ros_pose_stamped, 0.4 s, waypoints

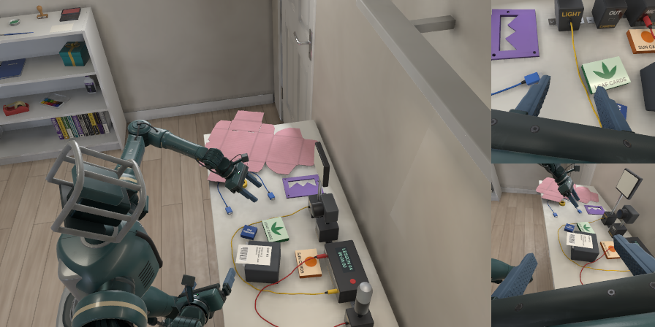R 313 -138 301, 31 87 -39, 91 -14 40, 110. L 496 331 113, 66 -24 -71, -36 -93 -2, 64. Base. Camera 377 -829 1342, 6 73 -68, 99 -14 -7
right_pose: {position: {x: 0.3135, y: -0.1375, z: 0.3011}, orientation: {x: -0.558, y: -0.621, z: -0.510, w: 0.210}}
right_gripper: {position: 0.1100}
left_pose: {position: {x: 0.4962, y: 0.3314, z: 0.1127}, orientation: {x: 0.907, y: -0.174, z: 0.378, w: 0.062}}
left_gripper: {position: 0.0636}
base: {forward: 0.0000, left: 0.0000, turn_left: 0.000}

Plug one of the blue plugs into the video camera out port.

right_pose: {position: {x: 0.3135, y: -0.1375, z: 0.3011}, orientation: {x: -0.558, y: -0.621, z: -0.509, w: 0.210}}
left_pose: {position: {x: 0.4475, y: 0.4629, z: 0.0980}, orientation: {x: 0.899, y: -0.231, z: 0.361, w: 0.087}}
left_gripper: {position: 0.0696}
base: {forward: 0.0001, left: 0.0000, turn_left: 0.000}
